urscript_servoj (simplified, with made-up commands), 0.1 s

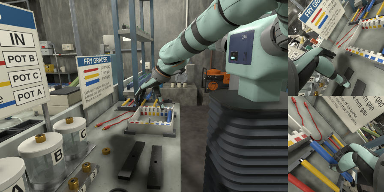R joints 74 70 -92 112 63 -66 106, 482 -263 972, -7 2 -100, 98 -17 -7, 14, tips 12 26 105, 18 52 106, 3 53 106. L joints 89 72 -100 117 -132 42 -138, 472 184 1045, 0 0 -100, -88 48 0, 81, tips 13 10 103, 18 -89 104, 3 -90 105. Torso joints 350. Base. Camera 460 731 1229, 6 -96 -26, -100 -5 -4
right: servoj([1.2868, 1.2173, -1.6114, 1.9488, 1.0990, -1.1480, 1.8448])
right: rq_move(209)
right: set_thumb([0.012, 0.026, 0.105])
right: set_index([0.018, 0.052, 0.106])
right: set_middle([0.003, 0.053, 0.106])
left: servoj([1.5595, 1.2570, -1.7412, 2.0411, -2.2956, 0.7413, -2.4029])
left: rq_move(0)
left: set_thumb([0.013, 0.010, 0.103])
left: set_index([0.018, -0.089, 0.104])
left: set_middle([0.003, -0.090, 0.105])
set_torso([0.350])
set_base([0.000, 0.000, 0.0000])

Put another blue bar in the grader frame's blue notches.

right: servoj([1.3782, 1.1201, -1.6335, 1.9512, 1.2900, -1.2531, 1.8857])
right: rq_move(255)
right: set_thumb([0.013, 0.033, 0.103])
right: set_index([0.018, 0.047, 0.105])
right: set_middle([0.003, 0.050, 0.105])
left: servoj([1.5602, 1.2566, -1.7415, 2.0391, -2.2925, 0.7401, -2.4050])
